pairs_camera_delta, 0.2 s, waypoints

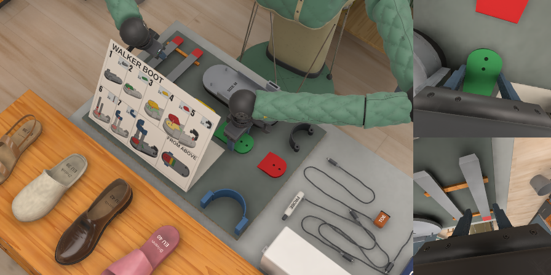R -169 -291 1974, 25 15 96, -77 -57 29, 48. L 102 4 1873, -2 48 88, -63 67 -39, 69. Camera 1673, 2 -48 -88

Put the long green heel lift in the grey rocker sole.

R: position x=+0 y=+0 z=+0 | L: position x=+0 y=+0 z=-2 grip=-9
